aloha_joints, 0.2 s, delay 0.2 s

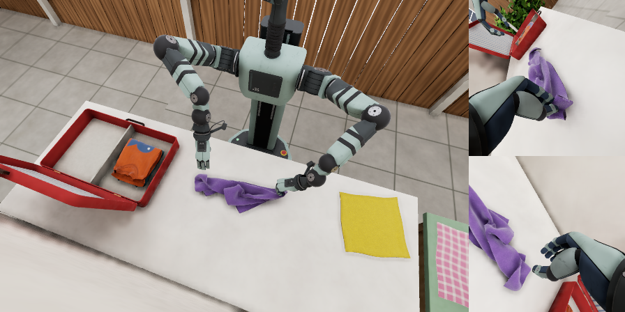R joints 133 32 54 112 47 3 -28, 524 -118 194, 0 1 -100, 96 29 0, 26, tips 13 20 105, 18 59 105, 4 59 105, -11 59 102. L joints 117 50 44 99 27 -29 -108, 487 204 74, 0 0 -100, -23 97 0, 0, tips 12 -29 105, 18 -41 105, 3 -40 106, -11 -38 103. Torso joints 689. Base. Camera 924 140 1082, -46 -16 -87, -33 94 0
[2.048, 0.873, 0.762, 1.734, 0.472, -0.506, -1.889, 0.00, 0.012, -0.029, 0.105, 0.018, -0.041, 0.105, 0.003, -0.040, 0.106, -0.011, -0.038, 0.103, 2.326, 0.565, 0.935, 1.947, 0.825, 0.047, -0.495, 0.32, 0.013, 0.020, 0.105, 0.018, 0.059, 0.105, 0.004, 0.059, 0.105, -0.011, 0.059, 0.102, 0.689, 0.000, 0.000, 0.000]

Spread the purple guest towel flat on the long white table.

[2.029, 0.825, 0.792, 1.770, 0.451, -0.449, -1.821, 0.00, 0.016, -0.058, 0.090, 0.015, -0.024, 0.097, 0.004, -0.030, 0.100, -0.011, -0.038, 0.103, 2.325, 0.566, 0.934, 1.946, 0.824, 0.047, -0.496, 0.32, 0.013, 0.020, 0.105, 0.018, 0.058, 0.106, 0.004, 0.058, 0.105, -0.011, 0.059, 0.102, 0.689, 0.002, 0.026, 0.000]
